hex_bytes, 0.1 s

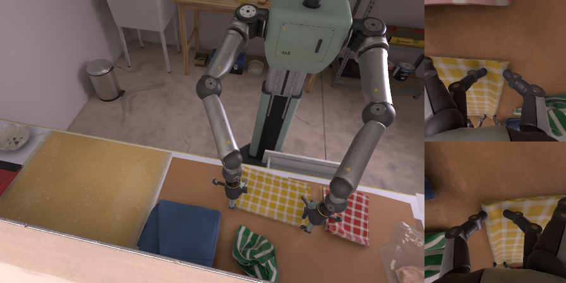R 110 1106 514, 13 99 -4, 31 0 95, 28, tips 0 -24 145, 23 103 129, 0 22 146, -23 103 129. L 400 1106 417, -20 98 6, -31 0 -95, 28, tips 0 24 145, 23 -103 129, 0 -23 147, -23 -102 129. Base. Camera 1979, 0 79 61, 100 -1 0

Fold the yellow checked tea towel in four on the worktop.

8027FE805800800800C678008008008008008008008008008008008008007FB804800800800C73800800800800800800800800800800800800800800800
